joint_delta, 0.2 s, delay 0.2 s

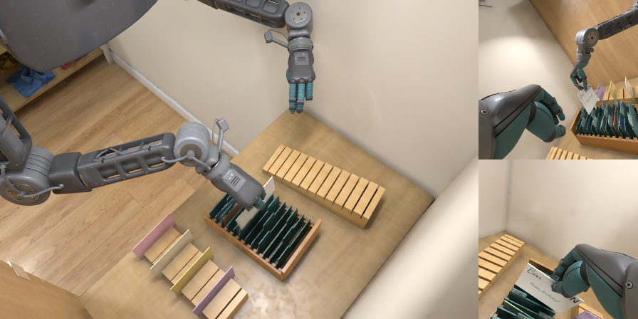R joints 4 12 -51 106 -16 -67 55, 414 37 247, 6 17 -98, 100 6 7, 0, tips 15 41 124, 24 53 125, 6 53 125, -10 43 56. L joints -36 12 25 117 90 -63 -80, 331 287 292, 35 -37 -86, -60 62 -51, 8, tips 15 -35 124, 24 -58 125, 6 -58 125, -10 -40 66. Torso joints 748. Base. Camera 693 -222 1063, -40 33 -86, 71 70 -7

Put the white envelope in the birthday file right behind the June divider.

R499494494482491514510500t501511496i499496499m500495498r500500500 Lt500500500i500500500m500500500r500500500 B500500500
